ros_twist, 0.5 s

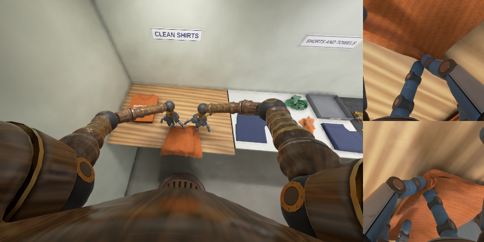R 623 -93 871, -3 4 -100, -97 23 4, 1, tips 0 -8 179, 115 0 177, -4 13 181, -116 0 177. L 624 133 870, -3 -3 -100, -97 23 2, 0, tips 0 8 182, 116 0 177, 2 -10 184, -116 0 177. Base. Head 5 60. Camera 107 7 1873, 49 4 -87, 9 -100 0

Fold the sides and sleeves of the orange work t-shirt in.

right_twist: {linear: {x: -0.020, y: -0.009, z: 0.000}, angular: {x: 0.00, y: 0.00, z: 0.00}}
right_gripper: {position: 0.000}
right_thumb: {thumb_x: 0.000, thumb_y: 0.000, thumb_z: 0.000}
right_index: {index_x: 0.000, index_y: 0.000, index_z: 0.000}
right_middle: {middle_x: 0.000, middle_y: 0.000, middle_z: 0.000}
right_ring: {ring_x: 0.000, ring_y: 0.000, ring_z: 0.000}
left_twist: {linear: {x: -0.019, y: -0.009, z: 0.001}, angular: {x: 0.00, y: 0.00, z: 0.00}}
left_gripper: {position: 0.000}
left_thumb: {thumb_x: 0.000, thumb_y: 0.000, thumb_z: 0.000}
left_index: {index_x: 0.000, index_y: 0.000, index_z: 0.000}
left_middle: {middle_x: 0.000, middle_y: 0.000, middle_z: 0.000}
left_ring: {ring_x: 0.000, ring_y: 0.000, ring_z: 0.000}
cmd_vel: {linear: {x: 0.024, y: 0.011}, angular: {z: 0.000}}
head: {pan: 0.00, tilt: 0.00}
